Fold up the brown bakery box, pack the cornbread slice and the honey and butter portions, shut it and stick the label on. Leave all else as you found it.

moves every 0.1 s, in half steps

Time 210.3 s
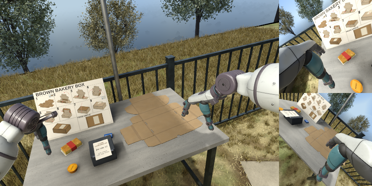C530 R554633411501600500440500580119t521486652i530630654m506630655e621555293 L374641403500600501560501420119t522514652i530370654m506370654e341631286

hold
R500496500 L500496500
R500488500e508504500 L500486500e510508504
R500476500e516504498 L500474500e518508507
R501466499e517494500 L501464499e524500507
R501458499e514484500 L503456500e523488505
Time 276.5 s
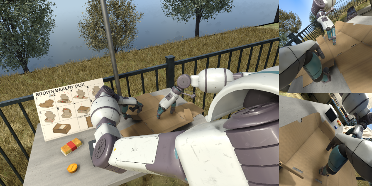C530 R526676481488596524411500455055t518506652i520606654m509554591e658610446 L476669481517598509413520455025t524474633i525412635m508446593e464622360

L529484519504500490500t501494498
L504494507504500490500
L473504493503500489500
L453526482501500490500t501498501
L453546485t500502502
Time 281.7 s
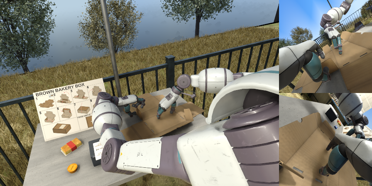C530 R526676481488596524411500455054t518506652i520607654m509554591e658610446 L483664484542588522421547460024t524472634i525412635m508446593e469627361

L489462503497502500500
L492474509489502506500e483468514
L493484516478504512500e488452535
L495488520470504516500
L497492520468504516500
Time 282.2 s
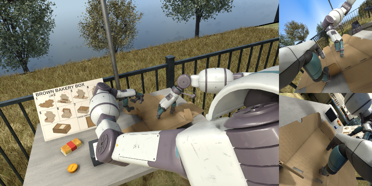C530 R526676481488596524411500455054t518506652i520607654m509554591e658610446 L481656485537592512418539457024t524472634i525412635m508446593e466619366

L497490520468504516500
L497490520469506517500
L496492521469506517500
L496492521470506516500
L496492521470504516500
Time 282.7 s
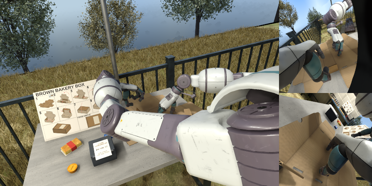C530 R526676481488596524411500455054t518506652i520607654m509554591e658610446 L481652487523596483412513454024t524472634i525412635m508446593e471603382

L497492520470504516500
L499496516480504512500
L499502510492502506500
hold
hold
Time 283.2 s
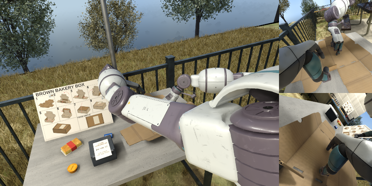C530 R526676481488596524411500455054t518507652i520607654m509554591e658610446 L480650488515594470411500455024t524472634i525412635m508446593e478593392

hold
hold
L500508508
hold
hold
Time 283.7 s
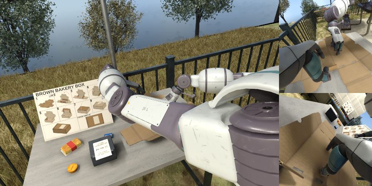C530 R526676481488596524411500455054t518506652i520607654m509554591e658610446 L480650488515594470411500455024t524472634i525412635m508446593e478593392

hold
Lt502485502i504507503m500503504
Lm499497510
Lt501487502i504507503
Lt499496502i502507502m499496510
Lt499499503i501508502m500495510
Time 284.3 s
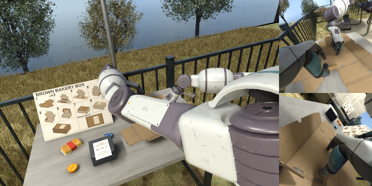C530 R526676481488596524411500455054t518506652i520607654m509554591e658610446 L480650488515594470411500455006t525458636i530420639m507443603e478593392

Lt499501504i500508502m500494510
Lt499502505i500507502m500493510
Lt499503505i500503502m499493509
Lt499503505i500500503m499492509
Lt499503504i500497503m500494508
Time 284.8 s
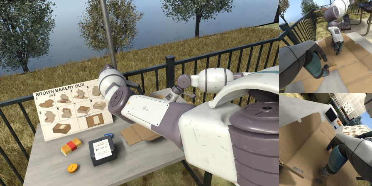C530 R526676481488596524411500455054t518506652i520607654m509554591e658610446 L480650488515594470411500455010t524461644i530428643m507433619e478593392

Lt499503504i500497504m500496507
Li500497503m500498505
Lt499502502i500497503m500498505
Lt499503502i500496503m500498505
Lt499504503i500496503m500499505
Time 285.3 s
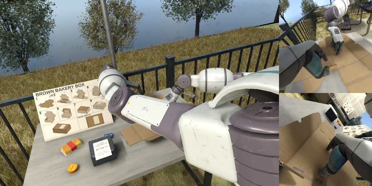C530 R526676481488596524411500455054t518506652i520607654m509554591e658610446 L480650488515594470411500455019t522465648i530423648m507428629e478593392

L496508507t499505504i500496503m500499505
Lt499505504i500496503m500498505
Lt499505503i500496503m500498505
Lt500503501i500495502m500498505
Li500495502m500498505
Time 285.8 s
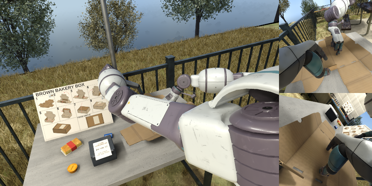C530 R526676481488596524411500455054t518506652i520607654m509554591e658610446 L480650488515594470411500455031t521472653i530416653m507426637e479593392

L497516503
L500532497m500498503
L501546493m500498503
L501550490
L501546493m500498503
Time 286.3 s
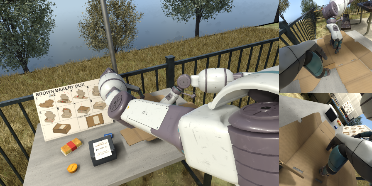C530 R526676481488596524411500455054t518506652i520607654m509554591e658610446 L481656486515594470411500455035t521472653i530412654m507423642e477598390

L501548490m500498503
L501548493499500499500
L501550490m500498503
L501540496m499498503
L499524499m499498503
